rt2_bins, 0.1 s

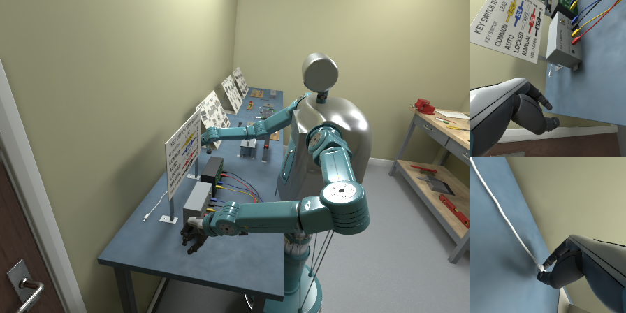R 633 -308 33, 9 -42 -90, 100 1 10, 1, tips 15 34 124, 16 56 125, 7 44 65. L 450 464 132, 36 24 -90, -66 75 -7, 9, tips 15 -29 124, 16 -65 125, 6 -43 74. Base. Camera 287 1014 770, 7 -88 -48, -99 -12 8

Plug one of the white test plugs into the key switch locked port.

0 126 121 142 129 122 131 255 128 128 128 128 128 128 128 128 128 128 128 128 128 128 128 230 128 128 128 128 128 128 128 128 128 128 128 128
